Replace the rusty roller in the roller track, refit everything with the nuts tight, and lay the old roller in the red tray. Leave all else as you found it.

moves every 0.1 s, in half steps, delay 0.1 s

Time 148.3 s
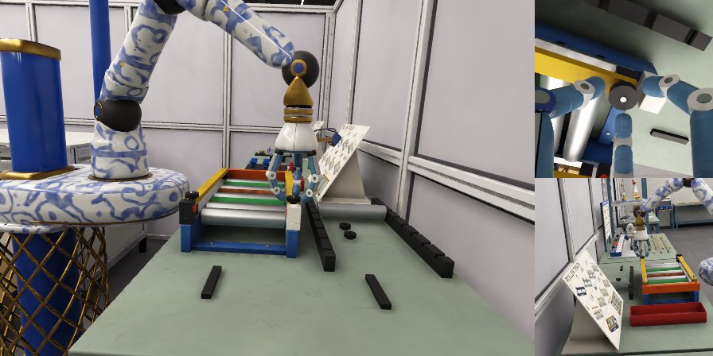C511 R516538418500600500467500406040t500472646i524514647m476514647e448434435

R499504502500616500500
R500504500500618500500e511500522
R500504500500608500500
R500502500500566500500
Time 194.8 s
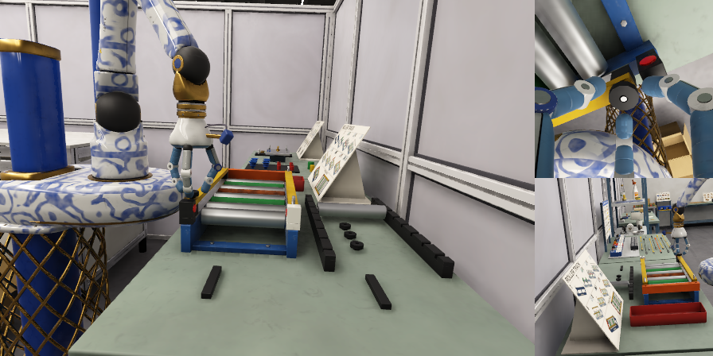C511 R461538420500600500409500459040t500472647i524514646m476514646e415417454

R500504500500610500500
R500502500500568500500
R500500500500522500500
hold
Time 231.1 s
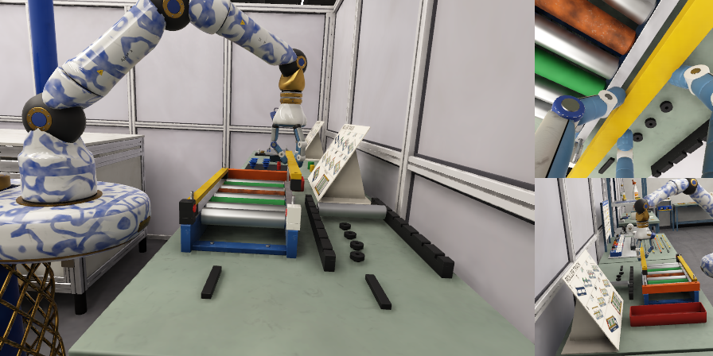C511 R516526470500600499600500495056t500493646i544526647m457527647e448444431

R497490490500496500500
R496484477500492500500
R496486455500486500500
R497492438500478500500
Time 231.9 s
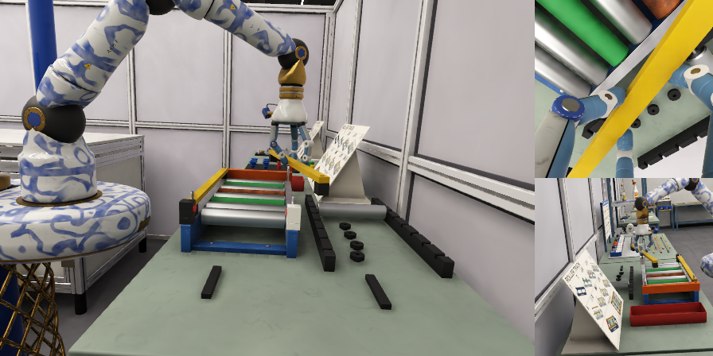C511 R515525450500600499598500522056t500493646i544526647m457527647e443439421

R494496409500466500500
R494498409500466500500
R494498409498466499500
R495498410498466499500e486498455
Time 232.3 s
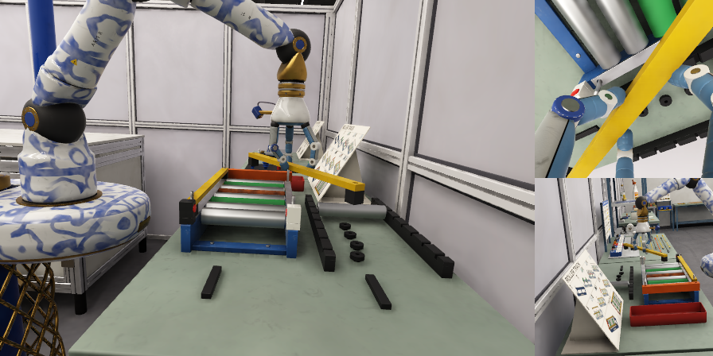C511 R513524429501600500588499547056t500493646i544526647m457527647e438436411

R495498412497466501500e488502454
R494498409499466502500
R494498409500466500500
R494496409498468499500
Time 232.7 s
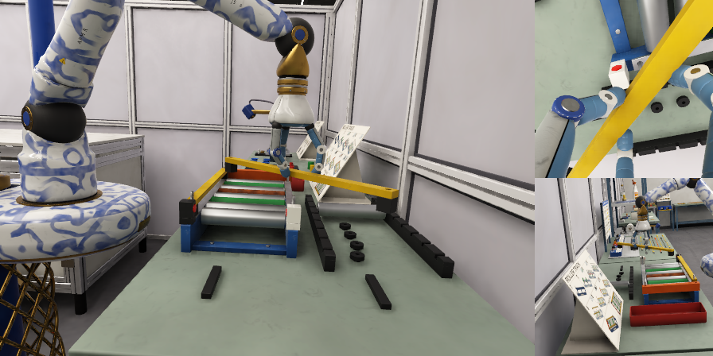C511 R512525409500600500573500568056t500493646i544526647m457527647e435437401

R494496409498466499500
R494498409500466500500
R494498407500466500500
R495498410498466499500
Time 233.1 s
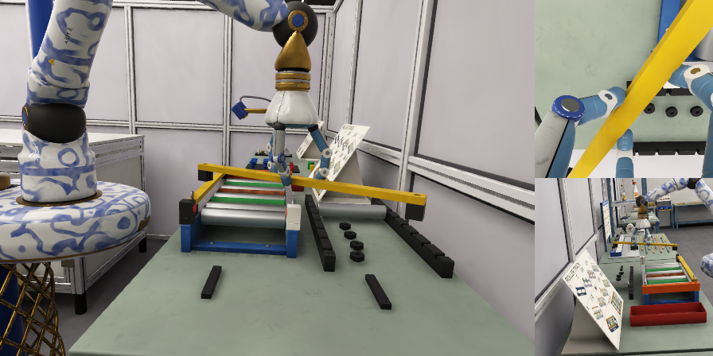C511 R511524389501600500553500585056t500493646i544526647m457527647e432438393

R495498412498466499500
R492498408498466499500
R492498408498466499500
R495500412498468499500
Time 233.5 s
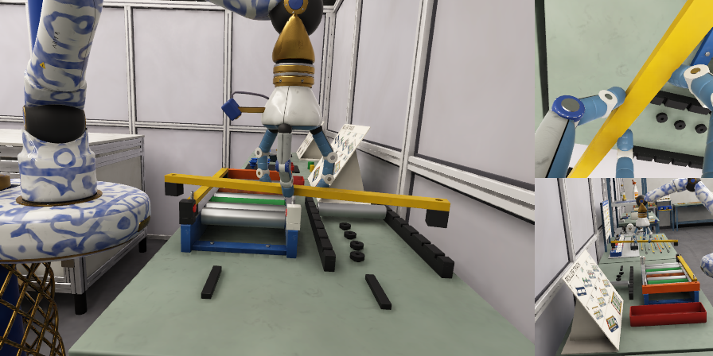C511 R509524369501600500529500596056t500493646i544526647m457527647e431442384

R494516418500470500500
R495534431500474500500e500536457
R498552458498484499500
R499566482498494499500
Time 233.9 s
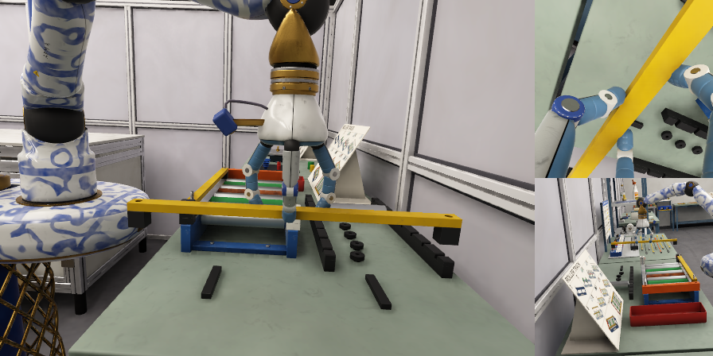C511 R508530352501600500508500600056t500493646i544526647m457527647e431449375

R500572496
R499572497
R500566500
R499556502
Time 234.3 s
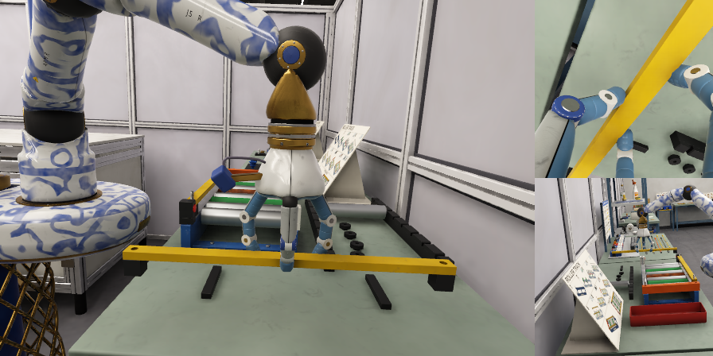C511 R508546351501600500506500600056t500493646i544526647m457527647e433455371

R499542502
R499530502
R500514500
hold
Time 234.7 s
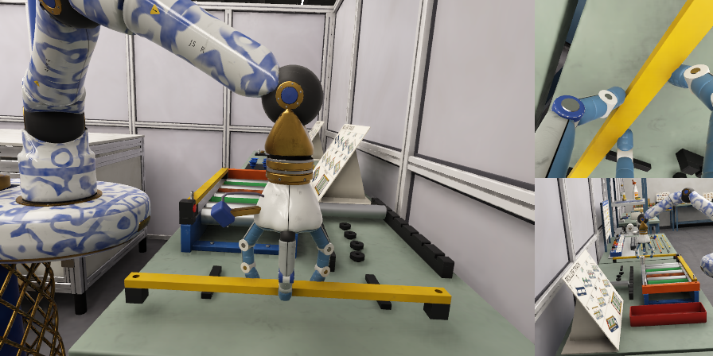C511 R508555351501600500506500600056t500493646i544526647m457527647e435459369

hold
hold
hold
R500506500500498500500
R500516500
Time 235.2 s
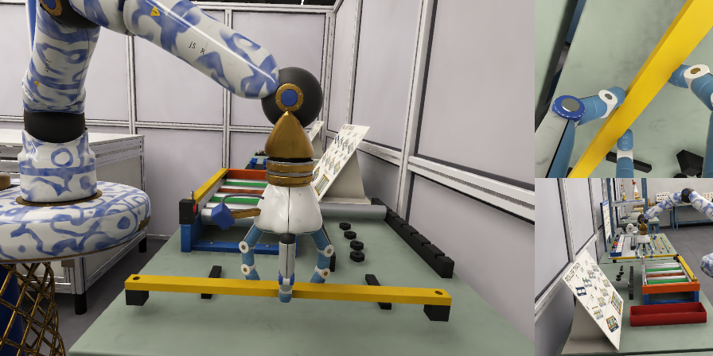C511 R508556351501600500506500600056t500493646i544526647m457527647e435459369

R500518500501498503500
R500512500
R499508502
R499508502
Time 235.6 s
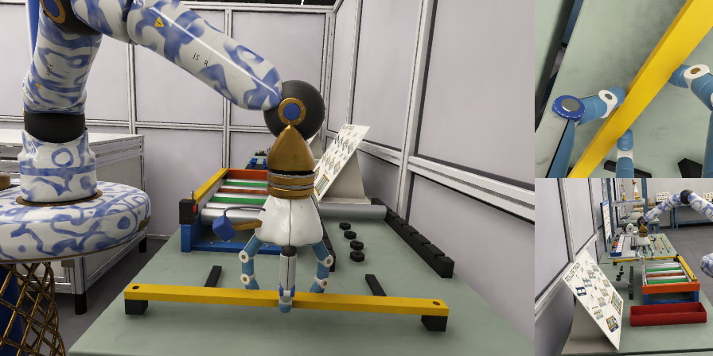C511 R508560351500600500505500600056t500493646i544526647m457527647e437461368

hold
hold
hold
Rt500497499i508505500m492505500
Rt500494499i512507499m488507499
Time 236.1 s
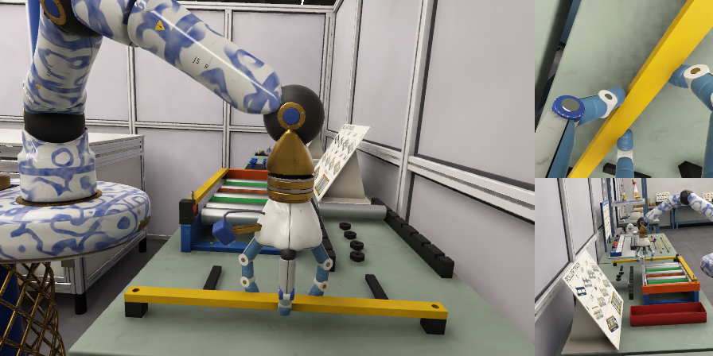C511 R508560351500600500505500600056t500493646i544526647m457527647e437462368

Rt500494499
R500502500t500494499i509505499m491505499
R500502500t500491501i502501500m498500500
Rt500492501i498499500m501498500
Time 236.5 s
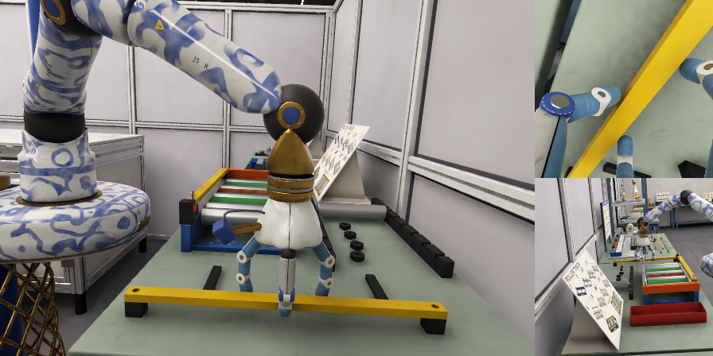C511 R508561351500600500505500600078t500487645i555532646m445533647e437462368

hold
Rt500498501m502498500
hold
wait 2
R500474500
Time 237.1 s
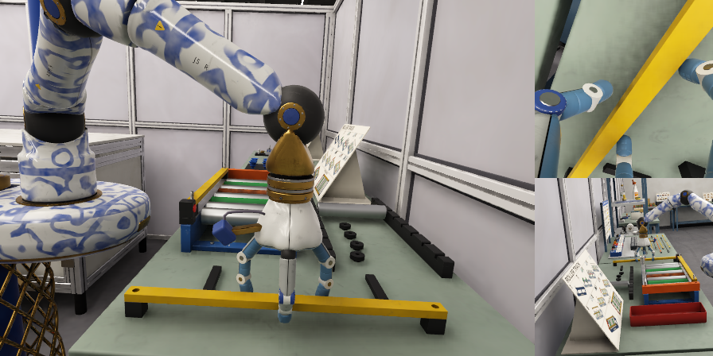C511 R508561351500600500505500600080t500479647i554531646m446531647e437462368

R500444500
R497418501
R500404500
R500396500e480468513
